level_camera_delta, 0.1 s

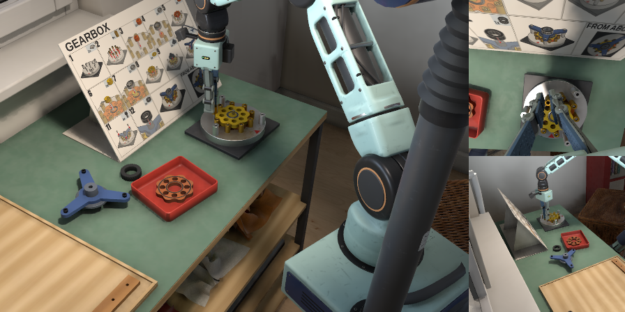R -29 824 1214, 0 100 0, 24 0 97, 13. Base. Camera 903, 2 63 77, 100 -4 0

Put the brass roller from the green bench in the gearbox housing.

R499505500500500500487 B500500500
